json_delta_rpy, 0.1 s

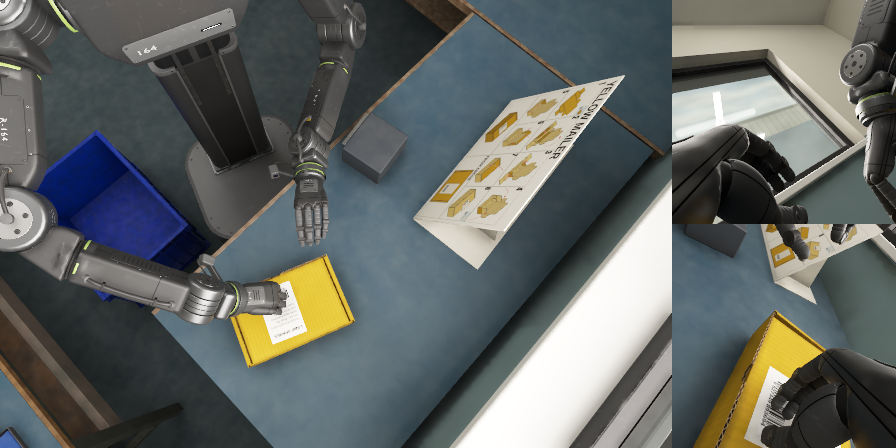R 554 -60 94, 2 -5 -100, 25 97 -5, 15, tips 13 25 105, 18 53 105, 3 53 105, -11 53 102, -23 55 92. L 497 61 193, 85 -34 -41, -38 15 -91, 22, tips 12 -22 105, 18 -57 105, 3 -56 105, -11 -57 102, -23 -59 92. Base. Camera 704 27 1045, -24 11 -96, 41 91 1

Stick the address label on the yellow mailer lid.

{"right": {"position": {"x": -0.4, "y": -0.7, "z": -2.4}}, "left": {"position": {"x": 0.3, "y": 0.0, "z": -0.2}}}
